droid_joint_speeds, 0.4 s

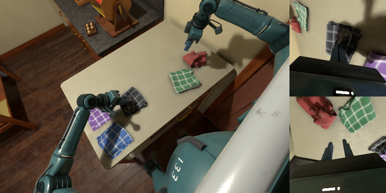R joints 81 64 -70 95 90 -91 -12, 497 -344 988, 15 14 -98, -67 74 1, 31. L joints 60 38 -67 93 96 -67 39, 473 60 876, -5 -63 -77, 8 77 -64, 2. Torso joints 369. Base. Camera 153 85 1505, 41 -17 -90, -56 -83 -9

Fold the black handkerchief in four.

[0.00, 0.00, 0.00, 0.00, 0.00, 0.00, 0.00, 0.72, -0.16, 0.08, 0.08, -0.09, 0.15, 0.06, -0.31, 1.00, 0.000, 0.000, 0.000, 0.000]
